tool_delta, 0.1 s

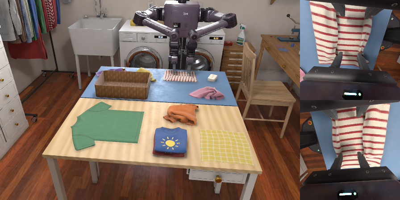R 198 823 1850, 4 100 -2, -9 -2 -100, 46. L 313 825 1837, -4 100 -2, 9 2 100, 46. Base. Camera 870, 0 51 86, 100 0 0

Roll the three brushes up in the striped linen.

R497482497501497500496 L499516496499497500495
